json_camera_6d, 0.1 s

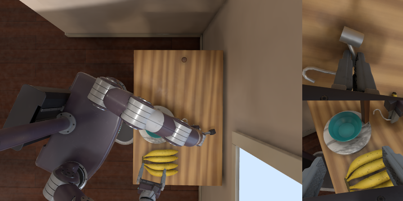R 11 323 1142, 18 -67 72, 97 25 -1, 94. L 225 176 1339, 6 2 100, 2 100 -2, 9. Base. Camera 2172, -3 1 -100
{"right": {"position": [0.011, 0.323, 1.142], "rotation": [0.176, -0.701, -0.691, 0.967, 0.254, -0.011], "gripper": 0.094}, "left": {"position": [0.225, 0.176, 1.339], "rotation": [0.998, -0.020, -0.060, 0.019, 1.000, -0.023], "gripper": 0.009}, "base": [0.000, 0.000, 0.000]}

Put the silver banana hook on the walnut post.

{"right": {"position": [0.010, 0.322, 1.142], "rotation": [0.176, -0.702, -0.690, 0.967, 0.254, -0.012], "gripper": 0.094}, "left": {"position": [0.227, 0.162, 1.301], "rotation": [0.991, -0.073, -0.111, 0.069, 0.997, -0.043], "gripper": 0.000}, "base": [0.000, 0.000, 0.000]}
